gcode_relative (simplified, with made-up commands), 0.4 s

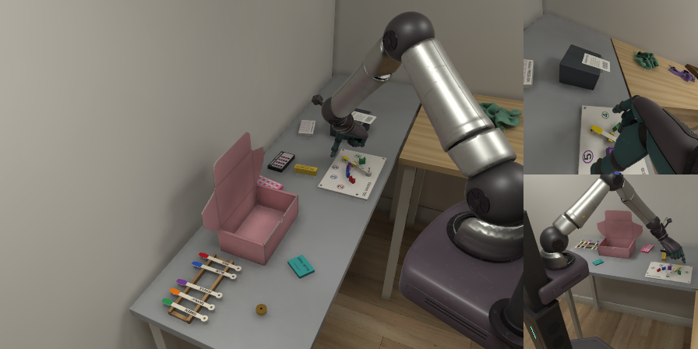R 598 -287 78, 20 -3 -98, -15 -99 0, 65, tips 15 -7 124, 15 103 125, 6 43 74, -10 40 66, -22 39 60. Base. Camera -85 689 840, 60 -53 -59, -69 -72 -5

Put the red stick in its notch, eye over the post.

G91 G1 X-12.8 Y57.5 Z12.9 A-0.1 B0.3 C3.7 S33.9
M100 (thumb) 0.4 15.1 0.1
M100 (index) 0.1 -16.1 0.0
